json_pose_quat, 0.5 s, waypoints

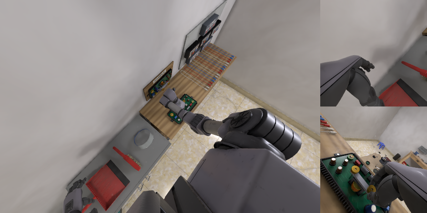R 298 -416 899, 0 0 -100, -95 -30 0, 14, tips 15 31 124, 22 61 125, 5 59 124, -12 43 56, -28 40 51. L 345 373 1115, 6 7 -100, -98 17 -4, 96, tips 15 12 123, 26 -105 124, 5 -106 125, -16 -106 122, -40 -102 103. Base. Camera 197 -42 1805, 24 -27 -93, -75 -66 0
{"right": {"position": [0.298, -0.416, 0.899], "rotation": [0.001, 0.808, -0.590, -0.001], "gripper": 0.014, "thumb": [0.015, 0.031, 0.124], "index": [0.022, 0.061, 0.125], "middle": [0.005, 0.059, 0.124], "ring": [-0.012, 0.043, 0.056], "little": [-0.028, 0.040, 0.051]}, "left": {"position": [0.345, 0.373, 1.115], "rotation": [0.044, -0.645, 0.763, 0.008], "gripper": 0.096, "thumb": [0.015, 0.012, 0.123], "index": [0.026, -0.105, 0.124], "middle": [0.005, -0.106, 0.125], "ring": [-0.016, -0.106, 0.122], "little": [-0.040, -0.102, 0.103]}, "base": [0.000, 0.000, 0.000]}

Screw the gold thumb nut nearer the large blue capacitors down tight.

{"right": {"position": [0.299, -0.417, 0.899], "rotation": [0.001, 0.807, -0.590, -0.001], "gripper": 0.017, "thumb": [0.015, 0.029, 0.124], "index": [0.022, 0.063, 0.125], "middle": [0.005, 0.060, 0.124], "little": [-0.028, 0.040, 0.050]}}
